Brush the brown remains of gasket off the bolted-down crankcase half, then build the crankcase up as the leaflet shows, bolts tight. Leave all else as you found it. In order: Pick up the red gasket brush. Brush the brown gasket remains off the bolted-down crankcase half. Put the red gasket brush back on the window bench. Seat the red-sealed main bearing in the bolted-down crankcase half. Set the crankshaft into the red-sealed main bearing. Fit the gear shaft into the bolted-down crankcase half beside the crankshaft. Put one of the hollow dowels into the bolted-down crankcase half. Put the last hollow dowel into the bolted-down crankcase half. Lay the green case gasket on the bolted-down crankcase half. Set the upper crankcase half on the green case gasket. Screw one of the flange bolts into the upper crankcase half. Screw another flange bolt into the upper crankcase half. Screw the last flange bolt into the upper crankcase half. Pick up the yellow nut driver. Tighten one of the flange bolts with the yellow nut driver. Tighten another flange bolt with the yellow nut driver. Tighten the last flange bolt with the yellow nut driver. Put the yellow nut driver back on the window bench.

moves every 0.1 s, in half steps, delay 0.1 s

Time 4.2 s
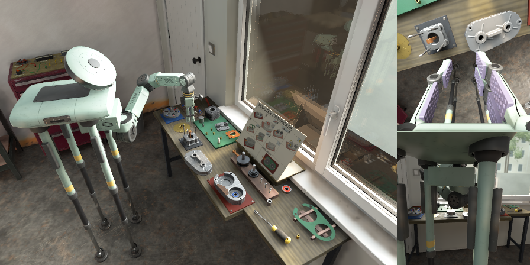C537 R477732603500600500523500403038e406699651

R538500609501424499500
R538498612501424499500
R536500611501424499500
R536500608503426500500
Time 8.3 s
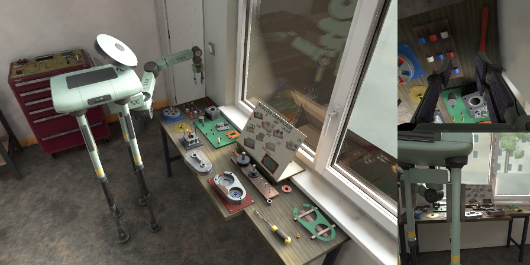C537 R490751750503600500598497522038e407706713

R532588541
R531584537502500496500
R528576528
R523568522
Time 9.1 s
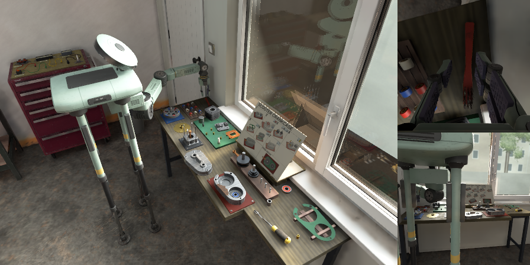C537 R502785762506600501597494523038e420725716

R504516504501500499500
R501504501
hold
hold
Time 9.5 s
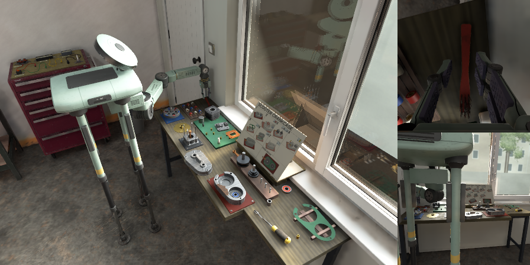C537 R503789763507600502597493523038e421727716

R503512506500500500496
R505526512
R507536513500502500500
R505536509
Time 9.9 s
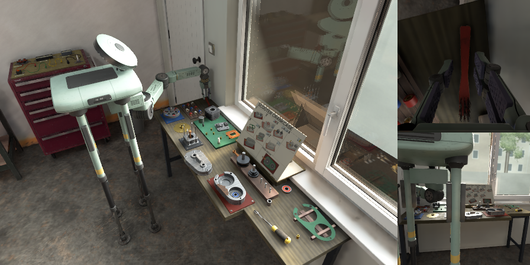C537 R503792764507600502597493523034e422729716

R501534504
R500530503
R500516500
R500504500
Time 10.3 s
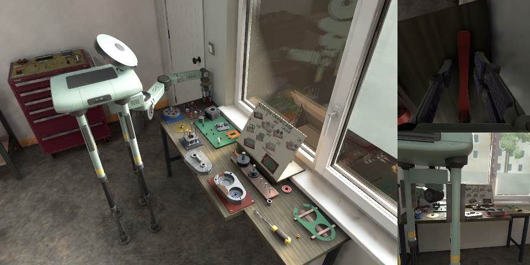C537 R504800766507600502597493522034e424733716

R500504500500500500466
hold
hold
hold
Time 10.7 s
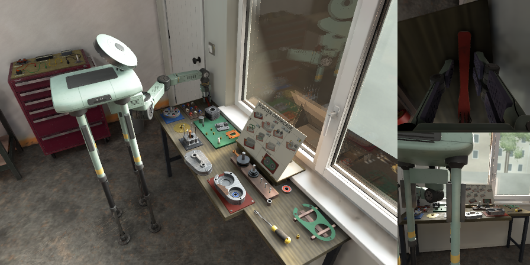C537 R504800766506600502597493522029e424733716

hold
hold
hold
hold
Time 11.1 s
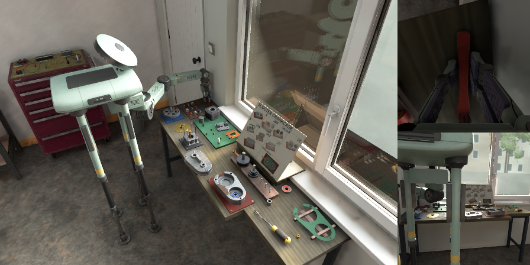C537 R504800766506600502597493522021e424733716

hold
hold
hold
hold
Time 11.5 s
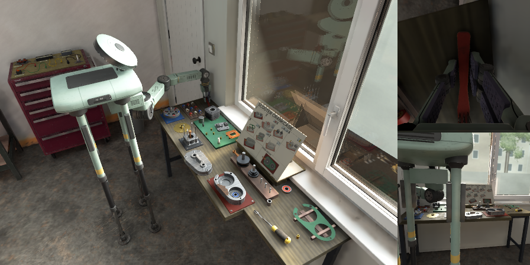C537 R504800766506600502597493522020e424733716

R500488500
R497468497
R488446492
R478430491499500501500
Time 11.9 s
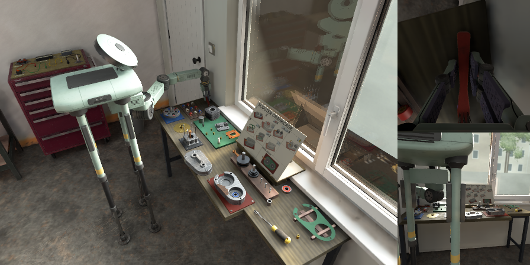C537 R504795765507600502597493522020e423731716

R471420486497500506500
R464414481
R460412480497500506500
R461414478497504506500
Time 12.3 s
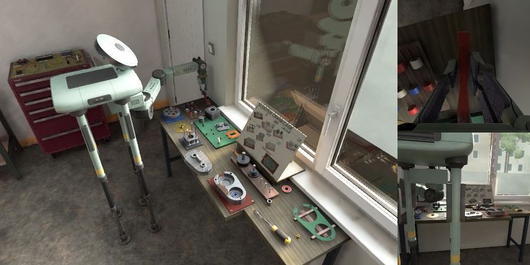C537 R496778762504600502597496522020e416721716

R468420465497520506500
R473430446498542504500
R486452429498568504500
R500474414500590503500
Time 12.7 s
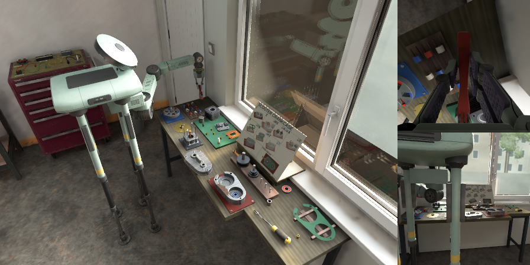C537 R490761752501600501600499499020e408711715

R508492411499598501500
R510500413499598501500
R511502414499598501500
R514500411497598500500e503518506
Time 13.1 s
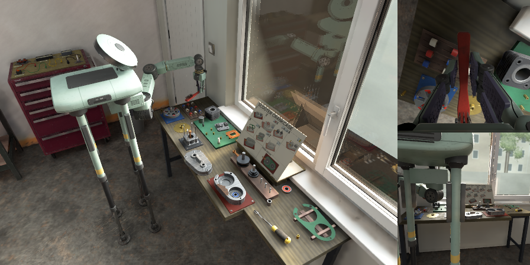C537 R491759733500600501573501432020e403710715

R514500411497598500500
R512502413499600501500
R511502414499598501500
R511500414499596501500
